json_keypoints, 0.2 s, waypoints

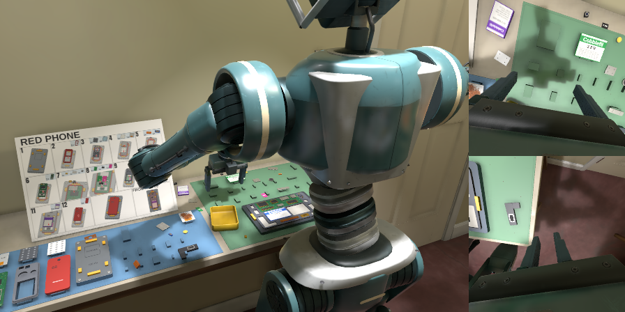R 269 -307 81, 0 0 -100, 40 -92 0, 27. L 454 107 54, 24 1 -97, 4 -100 0, 110. Base. Camera -518 461 656, 84 -34 -44, -37 -93 0
{"right": {"points": [269.2, -307.2, 200.7, 260.0, -285.4, 80.7, 278.9, -328.3, 80.7]}, "left": {"points": [425.7, 105.2, 170.5, 457.1, 41.8, 53.9, 451.5, 171.5, 54.1]}, "base": [0.0, 0.0, 0.000]}

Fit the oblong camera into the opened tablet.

{"right": {"points": [269.4, -307.1, 200.9, 260.3, -285.4, 80.9, 279.1, -328.3, 80.8]}, "left": {"points": [461.4, 131.7, 168.3, 500.6, 69.0, 53.7, 493.8, 198.7, 54.0]}, "base": [0.0, -0.2, 0.000]}
